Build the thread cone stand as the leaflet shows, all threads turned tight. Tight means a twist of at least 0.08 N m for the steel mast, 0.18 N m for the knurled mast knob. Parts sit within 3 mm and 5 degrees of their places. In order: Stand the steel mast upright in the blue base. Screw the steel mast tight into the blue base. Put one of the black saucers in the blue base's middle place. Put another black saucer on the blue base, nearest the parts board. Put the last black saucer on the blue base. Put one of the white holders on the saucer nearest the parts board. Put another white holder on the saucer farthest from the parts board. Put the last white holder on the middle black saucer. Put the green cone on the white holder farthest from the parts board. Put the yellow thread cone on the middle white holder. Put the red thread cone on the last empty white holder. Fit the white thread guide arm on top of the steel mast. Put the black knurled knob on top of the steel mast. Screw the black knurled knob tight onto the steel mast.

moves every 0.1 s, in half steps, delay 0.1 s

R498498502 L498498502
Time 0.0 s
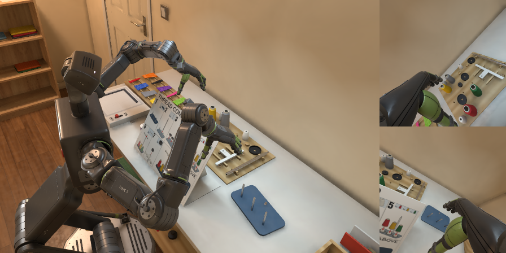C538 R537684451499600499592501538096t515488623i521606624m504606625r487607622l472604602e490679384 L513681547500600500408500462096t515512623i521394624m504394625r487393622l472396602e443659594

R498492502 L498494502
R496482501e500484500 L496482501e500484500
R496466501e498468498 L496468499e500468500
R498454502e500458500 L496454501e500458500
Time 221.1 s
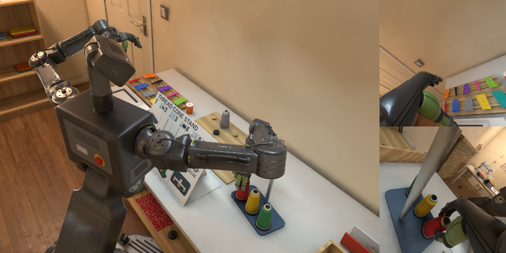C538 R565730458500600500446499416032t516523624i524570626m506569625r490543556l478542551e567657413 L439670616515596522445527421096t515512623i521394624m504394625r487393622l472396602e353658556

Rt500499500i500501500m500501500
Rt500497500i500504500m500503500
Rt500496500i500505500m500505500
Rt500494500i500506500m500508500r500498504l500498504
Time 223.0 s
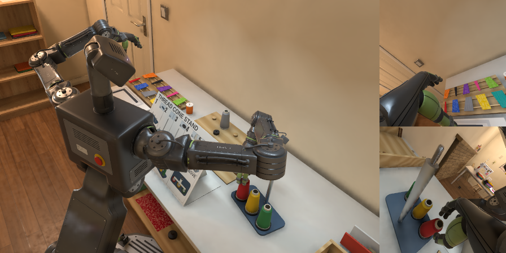C538 R565720458500600500445500416040t515519625i524574626m507574626r490540566l479539560e567655411 L439670616515596522445527421096t515512623i521394624m504394625r487393622l472396602e353658556

R518494592500516500500t500499500i500501500m500499500r499500500e510472595
R517522611500518500500t500504500i500498500m500498500r500500499l500500499e507484618
R510536612500520500500t500498500i500501500m500501500r500500501l501500500
R495538611501520498500t500504500i500497500m500498500r500500499
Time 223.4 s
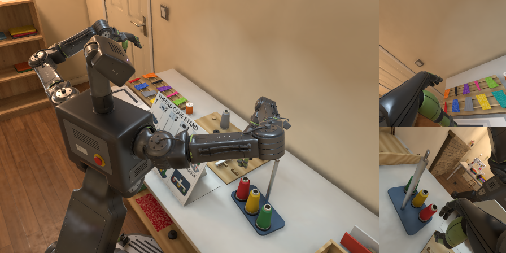C538 R569716476499600499437499422036t515522624i524573625m506573625r490540566l479539559e568650429 L439670617515596522445527421096t515512623i521394624m504394625r487393622l472396602e354658556

R477538607501520498500t500499500i500500501m500500501r500500501
R460538602503520499500i500500501m500499500e481520598
R448538600503520499500i500501500m500501500
R443538591503518499500
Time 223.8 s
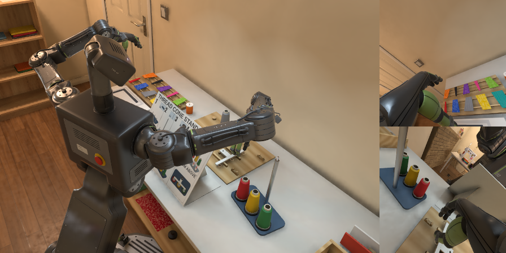C538 R565725500500600499426499433035t515522624i524572626m506572626r490540566l479539560e566653452 L439670616515596522445527421096t515512623i521394624m504394625r487393622l472396602e353658556

R445540579502516501500
R467546549502512501500e478528554
R486548518e488528530
R497530501e495516513
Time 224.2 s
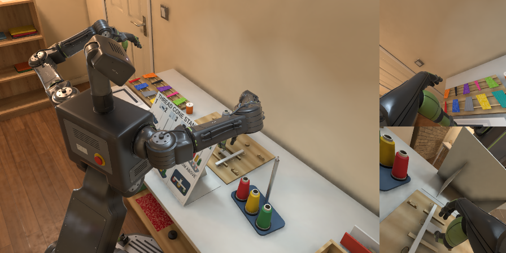C538 R554734517500600499419499442036t515522624i524573626m506573625r490540566l479539560e560660467 L439670617515596522445527421096t515512623i521394624m504394625r487393622l472396602e353658556

Re498508504
hold
hold
R498514495
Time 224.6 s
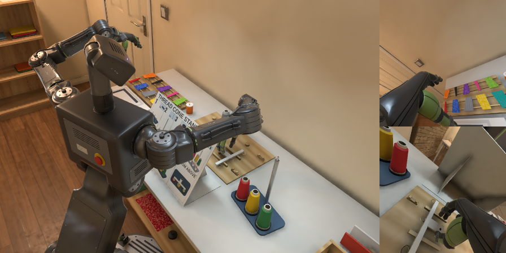C538 R554738517500600500419500442036t515522624i524573626m506573625r490540566l479539560e560662468 L439670616515596522445527421096t515512623i521394624m504394625r487393622l472396602e353658556

R498532495
R500538496
R499530497
R500516496
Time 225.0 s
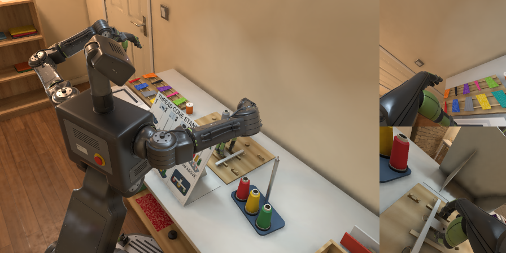C538 R554743517500600500419500442036t515522624i524573626m506573625r490540566l479539560e560665468 L439670617515596522445527421096t515512623i521394624m504394625r487393622l472396602e353658556

R500504496
hold
Rt500504501i500494500m500495500
R501498498
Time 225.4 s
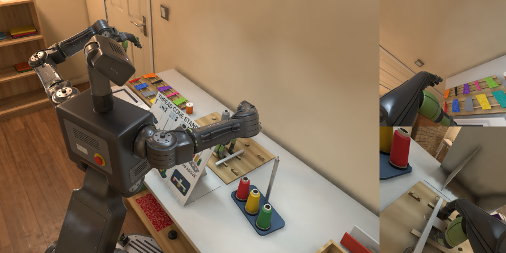C538 R554746517500600500419500442036t515522624i524572626m506573625r490540566l479539560e560667469 L439670617515596522445527421096t515512623i521394624m504394625r487393622l472396602e353658556

Rt500504500i500494500m500495500
Rt500506500i500494500m500495500
Ri500494500m500495500
Rt500505500i500494500m500494500
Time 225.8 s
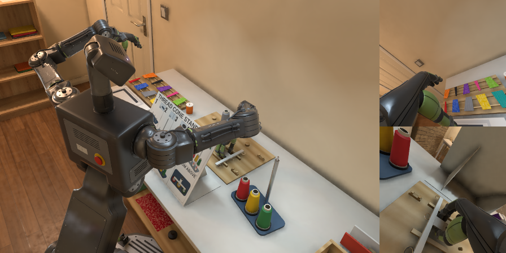C538 R554746517500600500419500442022t515528625i524564626m506565626r490540566l479539560e559667469 L439670617515596522445527421096t515512623i521394624m504394625r487393622l472396602e353658556

Rt500502499i500498499m500499499
Rt500509497i499496498m500497498r500500499l500500499
Rt501516495i499493497m500495497r500500497l500500498
Rt502519494i498490497m499492497l500500497
